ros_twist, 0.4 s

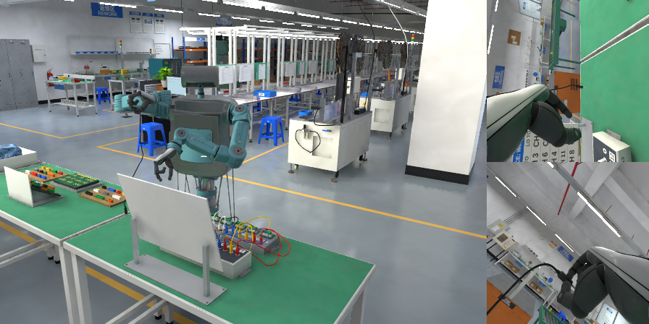R 601 -67 572, 79 -21 -58, 56 -14 82, 0, tips 18 36 105, 19 56 107, 6 45 63. L 536 44 252, 43 38 -82, -66 75 0, 14, tips 15 -26 125, 15 -67 126, 6 -43 74. Base. Camera 2000 950 832, -90 -32 -28, -34 94 1

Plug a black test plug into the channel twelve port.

right_twist: {linear: {x: 0.000, y: -0.001, z: 0.001}, angular: {x: 0.00, y: 0.00, z: 0.00}}
right_gripper: {position: 0.000}
right_thumb: {thumb_x: 0.000, thumb_y: 0.000, thumb_z: 0.000}
right_index: {index_x: 0.000, index_y: 0.000, index_z: 0.000}
right_middle: {middle_x: 0.000, middle_y: 0.000, middle_z: 0.000}
left_twist: {linear: {x: 0.011, y: -0.173, z: -0.098}, angular: {x: 0.01, y: 0.01, z: 0.14}}
left_gripper: {position: 0.014}
left_thumb: {thumb_x: 0.000, thumb_y: 0.000, thumb_z: 0.000}
left_index: {index_x: 0.000, index_y: 0.000, index_z: 0.000}
left_middle: {middle_x: 0.000, middle_y: 0.000, middle_z: 0.000}
cmd_vel: {linear: {x: 0.000, y: 0.000}, angular: {z: 0.000}}
